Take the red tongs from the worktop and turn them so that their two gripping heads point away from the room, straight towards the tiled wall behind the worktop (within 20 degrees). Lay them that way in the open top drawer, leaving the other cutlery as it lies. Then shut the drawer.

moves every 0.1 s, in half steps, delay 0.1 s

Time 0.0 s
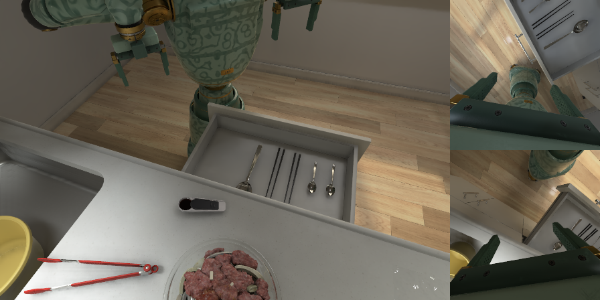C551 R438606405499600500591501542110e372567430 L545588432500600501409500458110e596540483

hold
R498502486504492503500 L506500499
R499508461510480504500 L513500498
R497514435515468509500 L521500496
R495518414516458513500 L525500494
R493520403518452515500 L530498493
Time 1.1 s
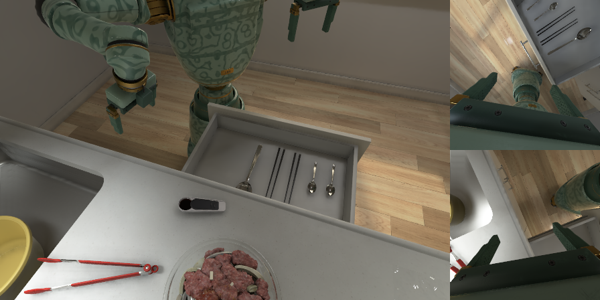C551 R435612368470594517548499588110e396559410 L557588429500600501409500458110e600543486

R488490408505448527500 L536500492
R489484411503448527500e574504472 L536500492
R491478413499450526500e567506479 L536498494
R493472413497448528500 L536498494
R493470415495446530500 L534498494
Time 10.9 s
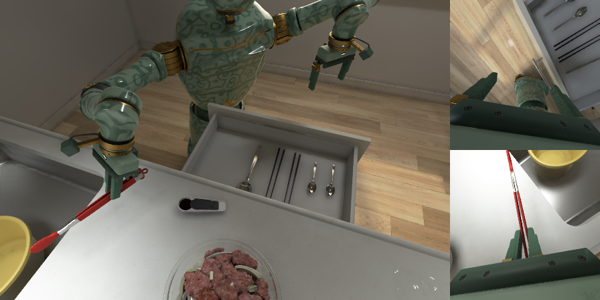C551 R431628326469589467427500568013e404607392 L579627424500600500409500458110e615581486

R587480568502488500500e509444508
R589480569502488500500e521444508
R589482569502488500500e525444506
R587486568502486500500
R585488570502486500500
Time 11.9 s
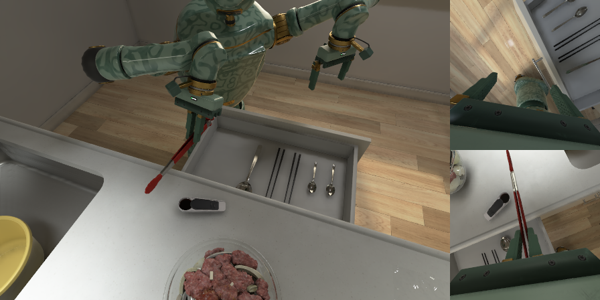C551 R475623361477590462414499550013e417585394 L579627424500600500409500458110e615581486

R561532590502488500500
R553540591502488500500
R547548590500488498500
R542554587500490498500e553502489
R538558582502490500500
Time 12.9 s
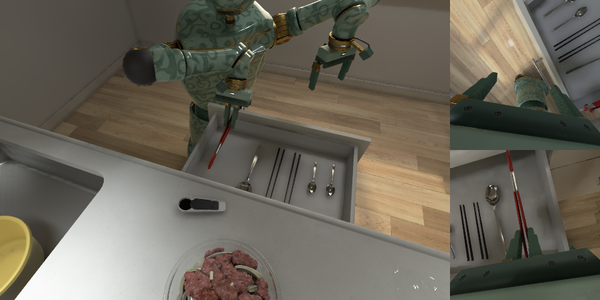C551 R498655398483590459406499535013e445590387 L579627424500600500409500458110e615581486

R493578483e499574473
R492570478
R491562482
R496550489
R499540496
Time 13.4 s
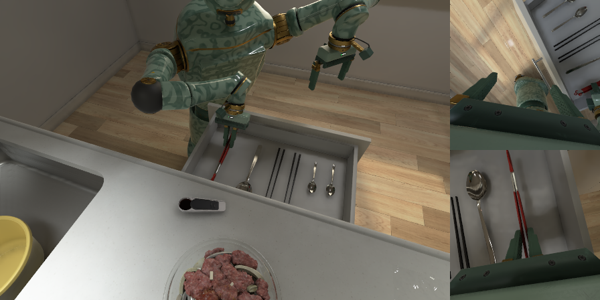C551 R496674394484590459406499535013e444605383 L579627424500600500409500458110e615581486

R500520500
hold
R500498502
hold
R500500502500500500500
R500502502
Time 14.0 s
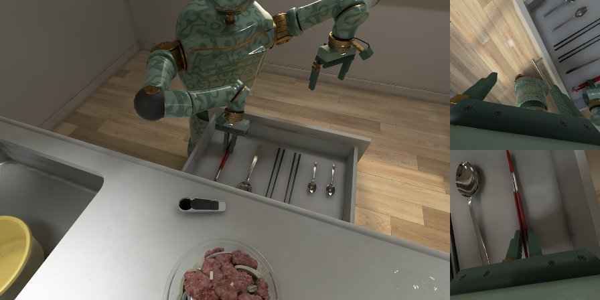C551 R496679394484590459406499535013e445609382 L579627424500600500409500458110e615581486

R498506502
R498510502
R500512500502500498500
R500498500500500500500
R500498500500500500500
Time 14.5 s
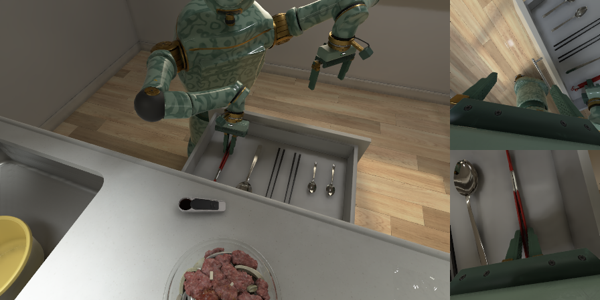C551 R496680394484590459406499535013e445610382 L578627424500600500409500458110e615581486

hold
hold
hold
hold
R500498502500500500540
R500498500500500500540
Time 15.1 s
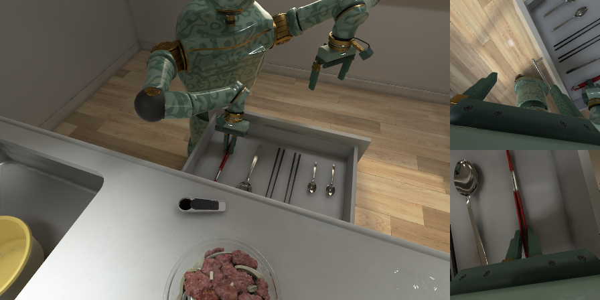C551 R496680394484590459406499535013e445610382 L579627424500600500409500458110e615581486

R500500500500500500530
hold
R498498502
R500486502
R500470502
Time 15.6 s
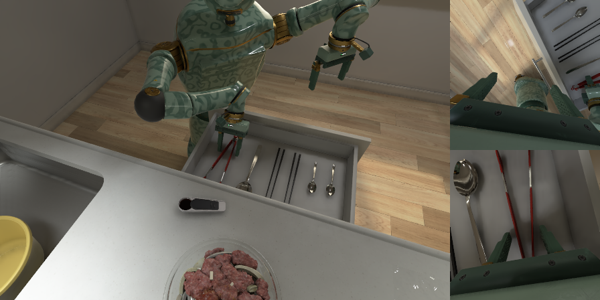C551 R496681394484590459406499535059e445610382 L579627424500600500409500458110e615581486

R500450502
R500436500
R500452500
R498480502
hold
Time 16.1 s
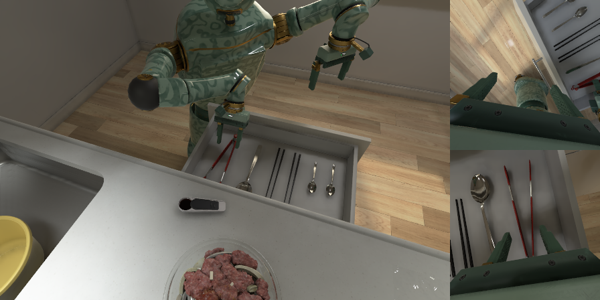C551 R496669394484590459406500535059e443601384 L579627424500600500409500458110e615581486

hold
R502472502 L513514498489510496493
R501444504 L526528492477518490485
R503424509 L530534491471522489500
R502418511 L528534491469522491492
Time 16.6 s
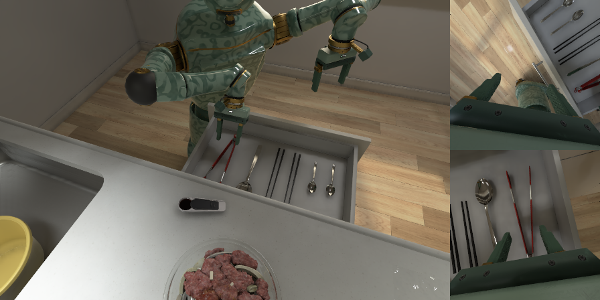C551 R496663394484590459406499534059e442596385 L581630423503600492407500464095e618585488

R502416511e492446525 L528534489469522491500
R503420509 L530534489469522492493
R501436506 L528532491468524494500
R501452506500502500500 L528532491468524494492
R502474502 L526536490468522496500
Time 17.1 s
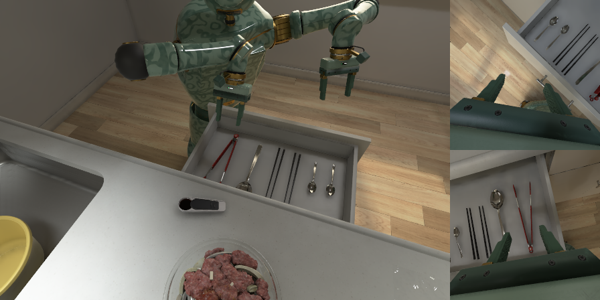C551 R497642396485590459406500534059e439582392 L589640420506593464401500484080e626600499

L524540488468522498493
L523552486467522500500
L521564483469522501497
L513578482476516500500
L505590481484510499500
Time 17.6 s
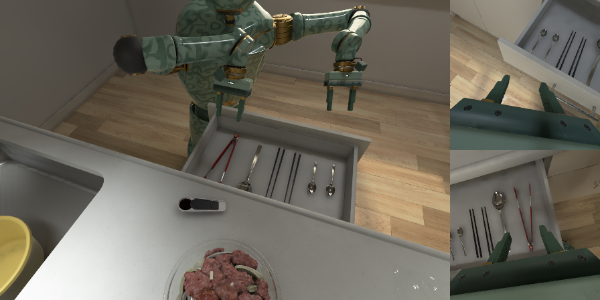C551 R497639396484590459406500535059e439580393 L596655415496577437400500507062e630618516

L496592479492506501500
L492588476
L487568467498498502500
L481546456498498502500e500514445
R498498502 L479526446496498501500e497508437
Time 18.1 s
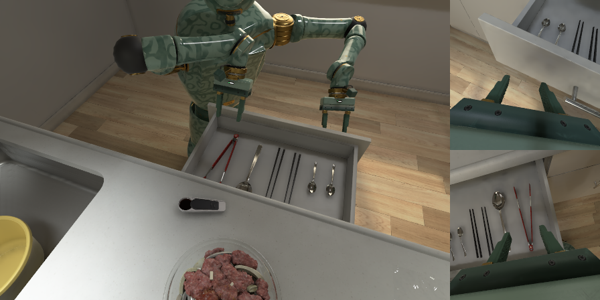C551 R497639396484590459406500535059e439580393 L595675409493573432401500511062e630624511

L477512437492498501500
L470506419486498502500
R500502498 L463506400481496503500
L462504394479496502500
L462500396477496502500
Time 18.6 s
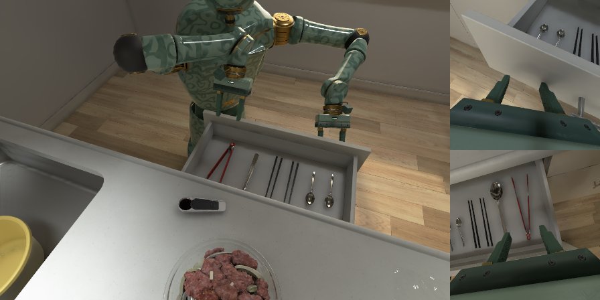C551 R497639397484590459406500535059e439579393 L588679390493566425400500509062e628629493

L460498395475496502500
L460496395477496502500
R498500500 L462496396478498500500e450538424
L462496396478498500500e444538427
L461496398477496502500e437542430
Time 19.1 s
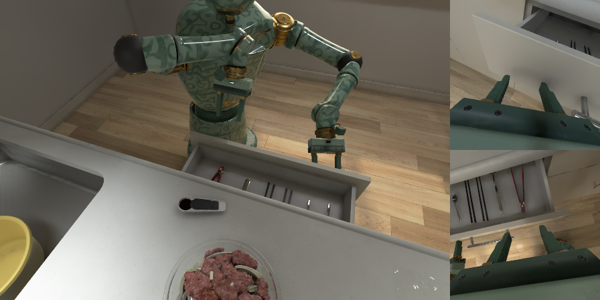C551 R497639397484590459406500535059e439579393 L576679359494547412400501507062e614643468

L461496398477496502500e429542433
L462496402480498500500
L466494407484498501500
L468494415487498502500
L469496421492498501500
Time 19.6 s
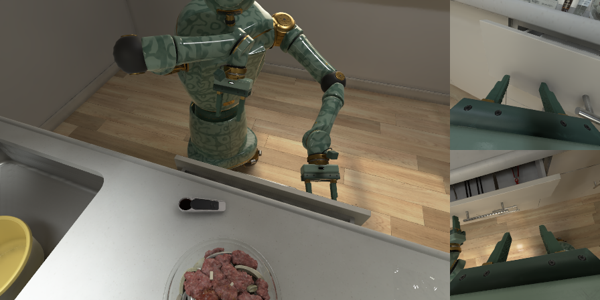C551 R497639397484590459406500535059e439579393 L567679333495531405400500505062e594651450

L473496432
L478496441498498500500
L484496454
L489496470
L495496485
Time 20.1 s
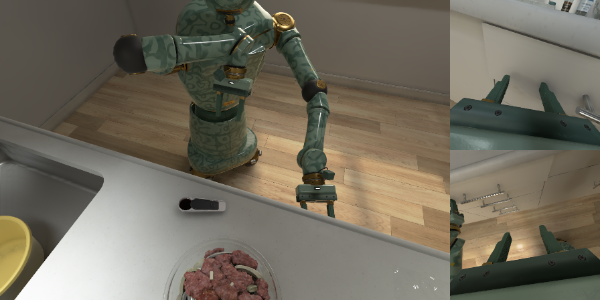C551 R497639396484590459406500535059e439579393 L561679318496528404400500504062e577648441

hold
hold
hold
L506498521500500500507
L514496545500500500522
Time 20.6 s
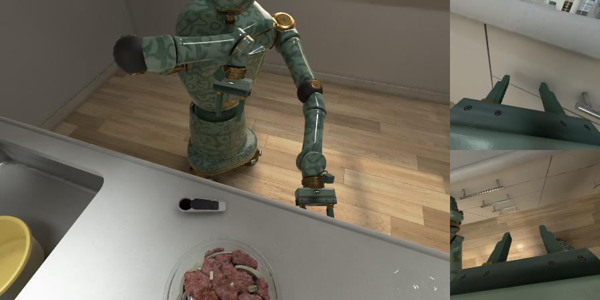C551 R497639396484590459406500535059e439579393 L560679316496528404400500504062e573647439

L525490563e593518551
L528484574500500500518e594512557
L529478578e587506560
L528476574500500502508e575502558
L522478559e555498546
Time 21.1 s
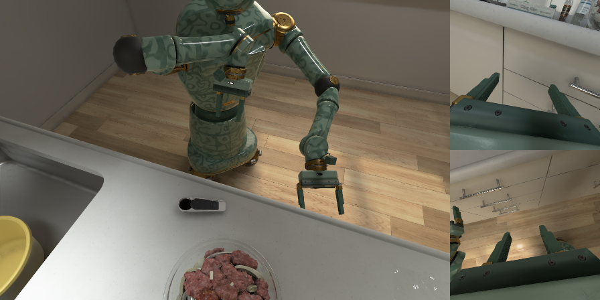C551 R497639396484590459406500535059e439580393 L566676333497529404400501503102e596651452

L515484543
L506490521
L501498508
hold
hold
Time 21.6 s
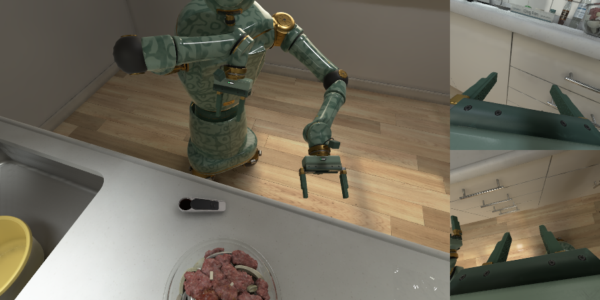C551 R497639396484590459406500535059e439580393 L570672342497528404400500503110e604650459

hold
L500498500
hold
hold
L500498502
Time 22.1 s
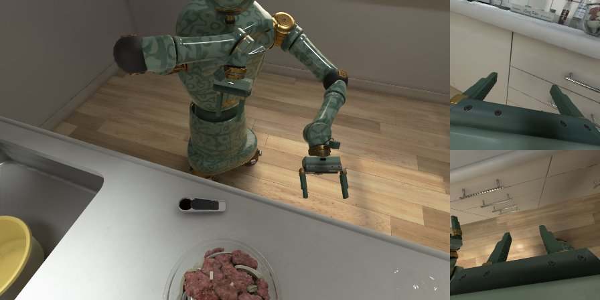C551 R497639396484590459406500535059e439579393 L570672342497528404400500503110e604650459

hold
hold
